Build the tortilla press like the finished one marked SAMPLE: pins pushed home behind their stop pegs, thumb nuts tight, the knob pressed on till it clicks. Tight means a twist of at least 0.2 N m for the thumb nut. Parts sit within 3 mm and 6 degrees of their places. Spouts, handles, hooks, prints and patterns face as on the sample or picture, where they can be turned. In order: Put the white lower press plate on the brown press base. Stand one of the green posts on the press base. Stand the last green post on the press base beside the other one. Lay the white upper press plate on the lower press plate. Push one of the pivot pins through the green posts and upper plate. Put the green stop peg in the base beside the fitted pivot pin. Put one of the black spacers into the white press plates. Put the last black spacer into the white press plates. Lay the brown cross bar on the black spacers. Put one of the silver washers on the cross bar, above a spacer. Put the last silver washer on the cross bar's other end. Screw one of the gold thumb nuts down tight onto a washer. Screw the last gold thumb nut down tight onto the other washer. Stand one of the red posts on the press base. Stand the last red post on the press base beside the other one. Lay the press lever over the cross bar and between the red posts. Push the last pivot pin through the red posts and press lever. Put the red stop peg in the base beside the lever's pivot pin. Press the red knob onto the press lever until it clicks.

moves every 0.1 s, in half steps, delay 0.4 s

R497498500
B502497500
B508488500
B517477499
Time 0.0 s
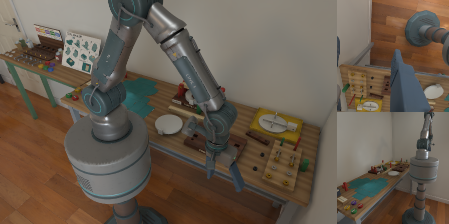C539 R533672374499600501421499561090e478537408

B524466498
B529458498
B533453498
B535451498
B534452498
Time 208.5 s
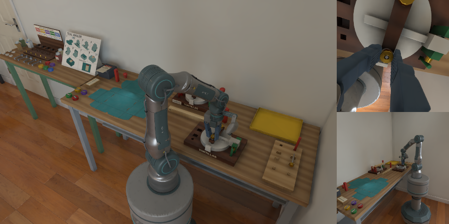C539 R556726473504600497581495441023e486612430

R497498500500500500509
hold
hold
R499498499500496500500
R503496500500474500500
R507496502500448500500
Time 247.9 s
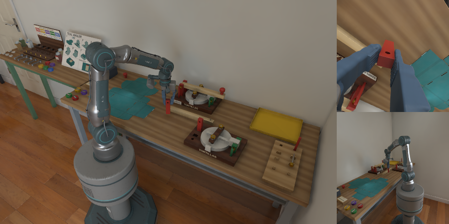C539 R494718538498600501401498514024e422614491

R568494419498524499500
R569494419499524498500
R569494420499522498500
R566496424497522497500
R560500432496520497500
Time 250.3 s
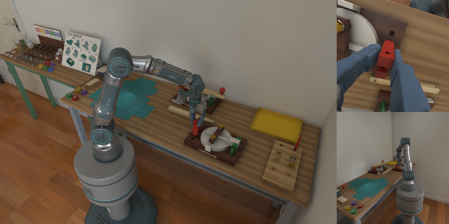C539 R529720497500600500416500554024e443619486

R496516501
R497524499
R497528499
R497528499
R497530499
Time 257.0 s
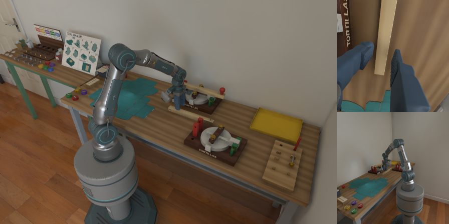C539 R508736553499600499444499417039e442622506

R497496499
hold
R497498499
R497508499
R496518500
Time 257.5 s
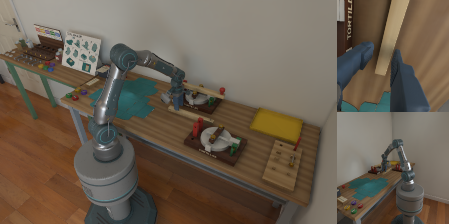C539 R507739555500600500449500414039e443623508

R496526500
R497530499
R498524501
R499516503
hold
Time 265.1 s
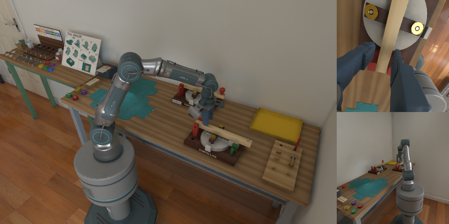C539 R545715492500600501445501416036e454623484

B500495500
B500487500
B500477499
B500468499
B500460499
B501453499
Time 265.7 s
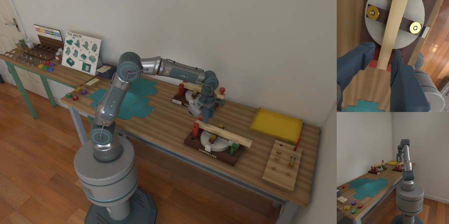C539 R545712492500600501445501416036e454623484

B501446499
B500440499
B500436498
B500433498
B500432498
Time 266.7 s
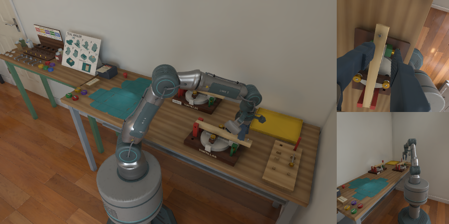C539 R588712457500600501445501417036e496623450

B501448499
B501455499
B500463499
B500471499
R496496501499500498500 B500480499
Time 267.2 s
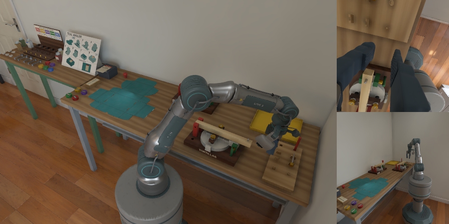C539 R617712433500600501444501417036e527623425

B500489500
hold
hold
hold
hold
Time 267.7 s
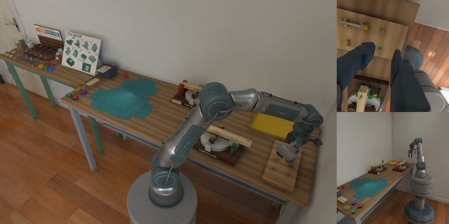C539 R630712422500600501444501417036e537623417

R502490503500510500487
R504482509500524500500
R508486519500540500500
R513496523500552500500
R517506523500558500500
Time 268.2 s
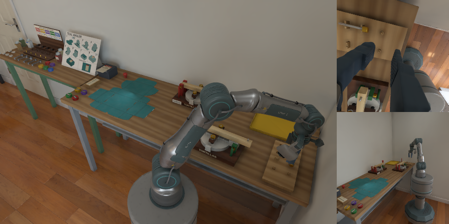C539 R631712422500600500443501418036e538623416

R516512524500560500500
R515522524503560499500
R514532525503558499500
R515540523500558500500
R515546524500558500500
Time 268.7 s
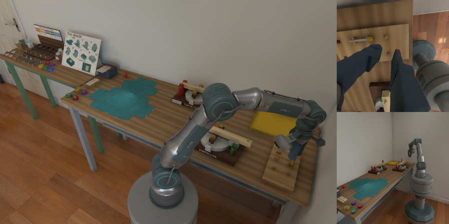C539 R634711427500600500416500445023e542625418

R517548524502558498500
R516546524502558500500
R516542525502558500500
R515536523500556500500
R509530516499542498500
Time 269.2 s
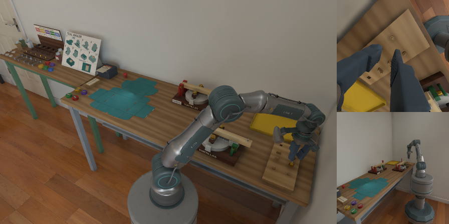C539 R639722434499600500400499503023e550631422

R504526509501524497500
R499516503502510499500
hold
R498496501
hold
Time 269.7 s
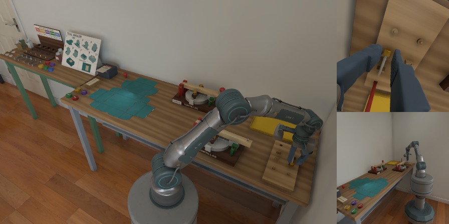C539 R644734440499600500413499548023e556636424

hold
hold
R494506494
R492514491
R493524492
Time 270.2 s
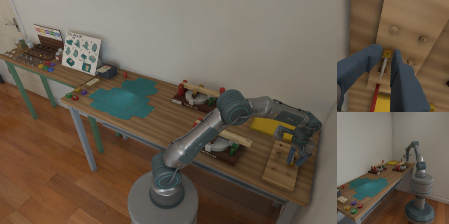C539 R644735440499600501414499551023e557636424

R496530498
R500528500
R502516499499502498500
R499506498
hold
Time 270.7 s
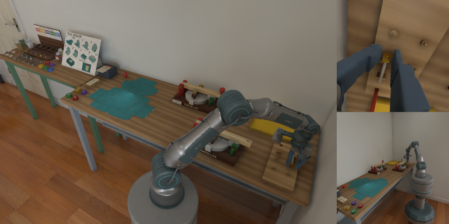C539 R643740439499600501414499551023e558637424

hold
R497496499500500500477
hold
hold
hold
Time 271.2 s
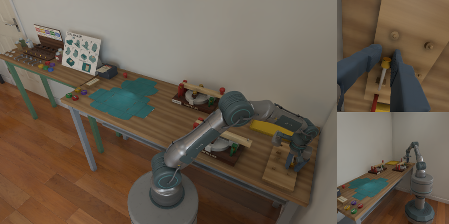C539 R644743439500600500414500551023e559638424

hold
hold
R498480501
R494462501
R477452504
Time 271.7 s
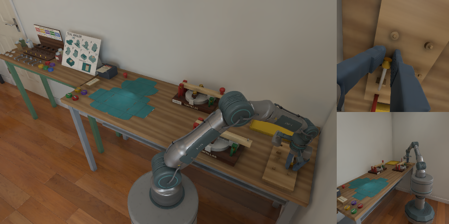C539 R644743439500600500414500551016e559638424

R455452511
R430450519
R412450524
R403452525
R403454525501502502500
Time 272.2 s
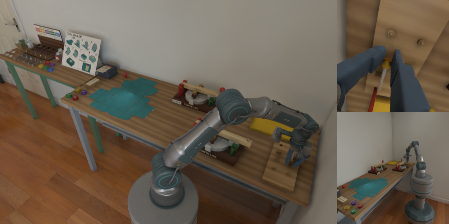C539 R641736440500600500414500551016e555635424

R404454526
R402454526
R400460528
R397466527
R395476528
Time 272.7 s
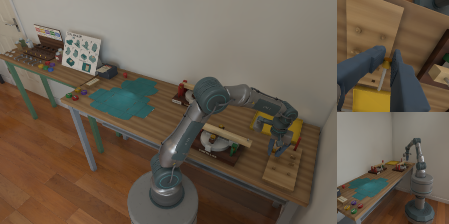C539 R617724446501600500415500552016e535622424

R394484529501502502500
R394492529
R393496528
R393498528
R394498530
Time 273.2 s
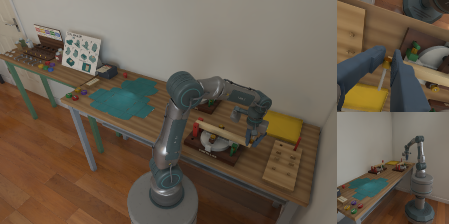C539 R590715453501600500415500552016e511614421

R394498530
R393500528501502502500
R393500528
R394500531
R394502531502500503500
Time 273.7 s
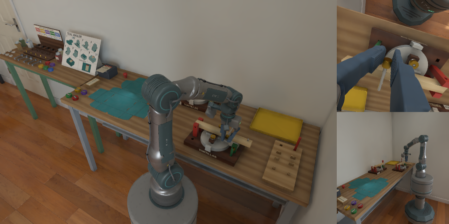C539 R561715461501600500415501553016e491612413

R393502529
R395502528
R401504527502502503500
R429524519
R460544511
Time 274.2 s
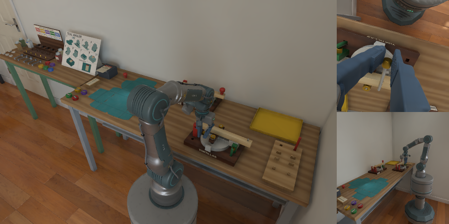C539 R530716470501600500416501554016e481614398

R483548506
R494542502
R499522498500500500500
R499506498
hold
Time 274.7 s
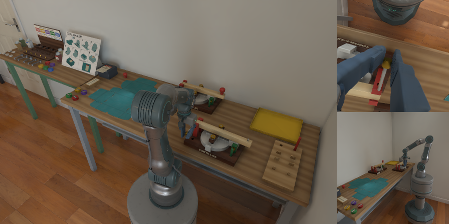C539 R514724474500600500416500554016e485613396

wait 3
R502498499
hold
R501498497
hold
hold
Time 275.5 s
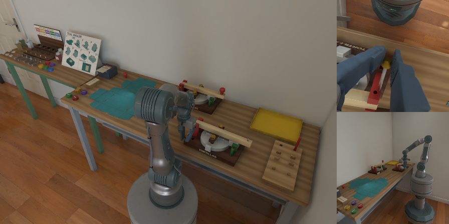C539 R514727474500600500416500554016e486613399

hold
R502494496498500501500
R507490496
R509492499497500502500
R507494503497500502500
R507496507497500502500
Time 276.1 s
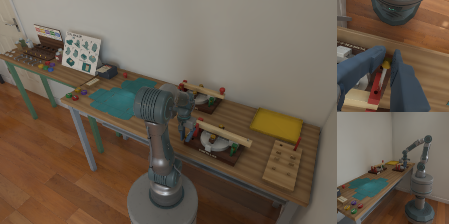C539 R514727474499600499416500554016e486613399

R507496510
R509496513498500501500
R510498515
R512498518
R514500522
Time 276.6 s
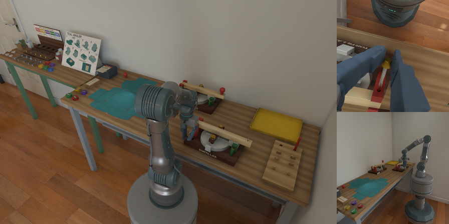C539 R517726475497600497416499555016e487612403

R515500523
R516498521
R512498514
hold
hold
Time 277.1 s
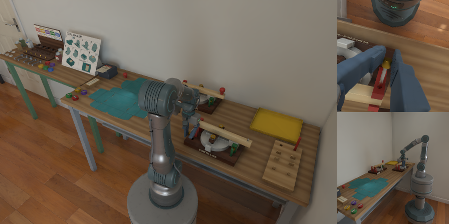C539 R519726479496600496416499555016e489612407

hold
R507498510
R513500520503502498500
R516500525
R518500524
R518500524
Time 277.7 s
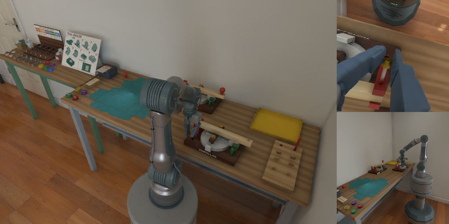C539 R521726481496600496416499554016e490612411

R518500524
R517498522
R515498519
R511498517
R509498513
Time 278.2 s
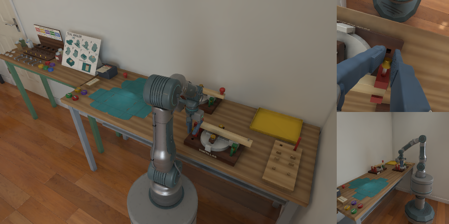C539 R524727487497600497416499555016e493612416

R508498509
hold
hold
hold
R503498505
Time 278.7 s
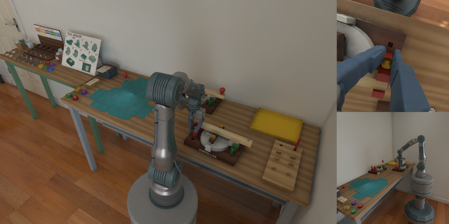C539 R527727491497600496417499555016e495612420

R506498508
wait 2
R502498499
R497498495
R494498492500500500500
R492498488498500501510
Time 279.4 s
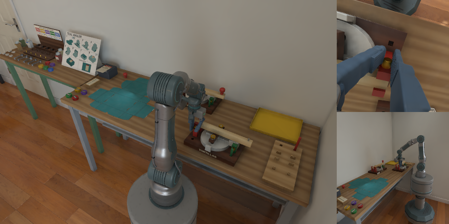C539 R527727491497600496417499555016e495612421

R493498490
hold
hold
hold
R499498498500500500492
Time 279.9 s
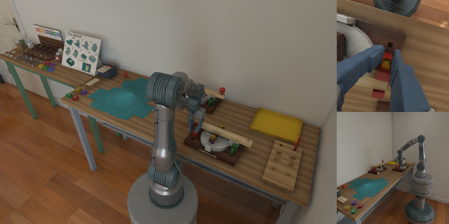C539 R526727490497600496417499555025e495612420

hold
hold
hold
hold
R501498497502500499508
hold
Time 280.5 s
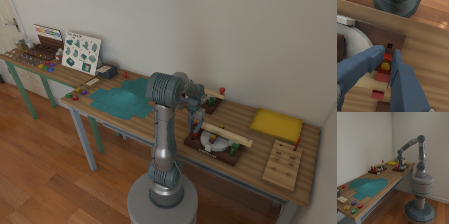C539 R526727490497600496417499555018e495612419

R499496498500500500500
hold
R499490498
R496478498
R497462499
R500450500
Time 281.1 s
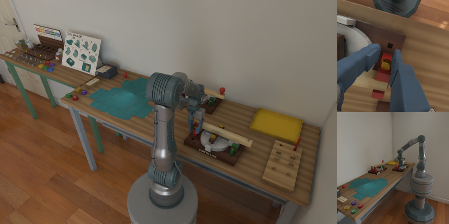C539 R526727490497600496417499555026e494612419

R513454513
R529470533502500499500
R543488551502500499500
R550496558503500498500
R553498558
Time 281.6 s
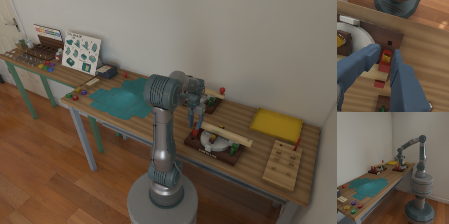C539 R526718491497600497417499555026e493612416

R550498558503500498500
R543500550503500498500
R534506537502500496500
R522516522
R507524507503500498500
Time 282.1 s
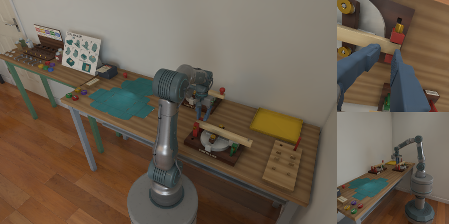C539 R540716507498600498417499555026e501614431

R498520497
R492508488
R492500488
R492498488
hold
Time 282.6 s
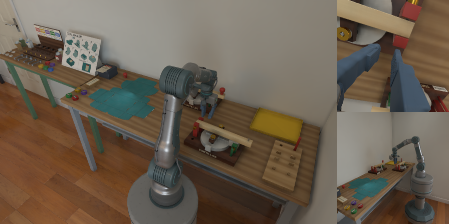C539 R545721512500600500417500555026e505615437

R501494502
R503494505
hold
hold
hold
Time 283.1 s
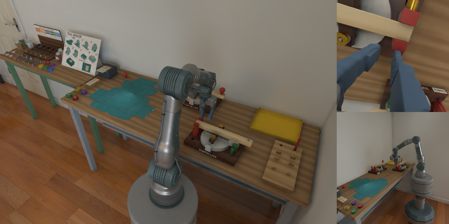C539 R544721511500600500417500555026e504615435

R501480497
R507464496500500500497
R533466485
R564478474500502500500
R588488466
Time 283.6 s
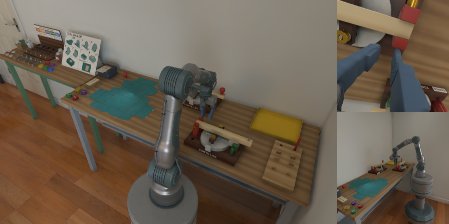C539 R545720512500600500417500555026e504615436

R594494464500502500500
R595498462
R595498461499502498500
R598498462
R597500461
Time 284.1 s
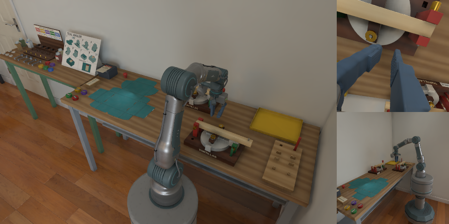C539 R562714505499600501417499556023e508615435

R596500462499502498500
R594500463
R594500463
R594502463499502498500
R595502464
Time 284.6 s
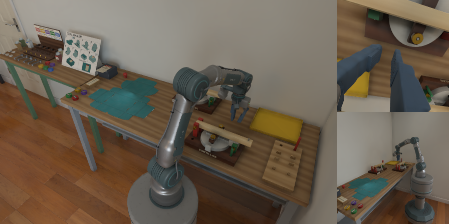C539 R586714496499600501418499557023e518618437

R595500464
R595500463500502497500
R595500463
R593500464499502498500
R593498464499502498500
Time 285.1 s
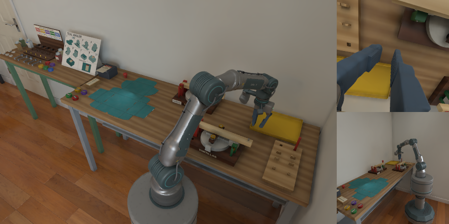C539 R613715487498600500419498558023e533624439

R594498465
R592498463499502498500
R589498465
R580500470500502497500
R554508479
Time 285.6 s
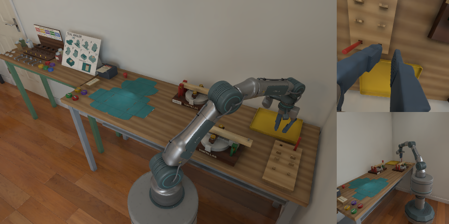C539 R639715477499600501420499560023e551635440

R529516488
R509512495
hold
R497496500
hold
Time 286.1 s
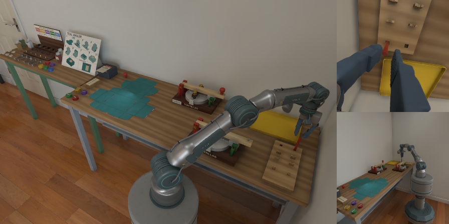C539 R660717469499600501420499561023e569653439

hold
hold
hold
R496496501
R493496500
hold
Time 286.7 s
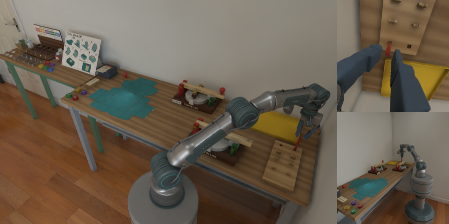C539 R661718469500600501420499561023e571655439

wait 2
R499504496
R498514491
R497524492
R496528495
R499522498
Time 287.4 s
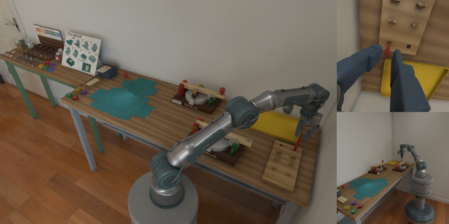C539 R661718469500600501420499561023e570654439

R500514497
R500504497
hold
hold
R497498500500500500477
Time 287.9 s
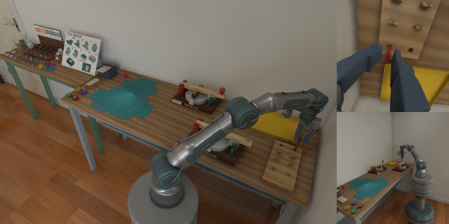C539 R661725468499600501420499561023e571654438

hold
hold
hold
R496496498
hold
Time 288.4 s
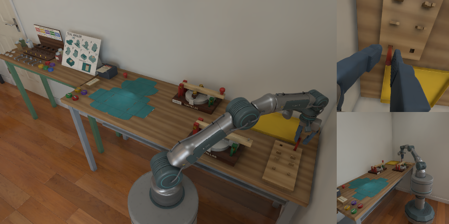C539 R661726468499600501420499561015e571655438

hold
hold
R497480500
R494462499
R481452502
R464452505
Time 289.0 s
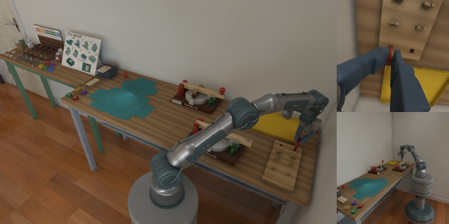C539 R661726468499600501420499560010e571655438

R432458510
R406468512
R393470514500498500500
R393468514
R394468515500498503500
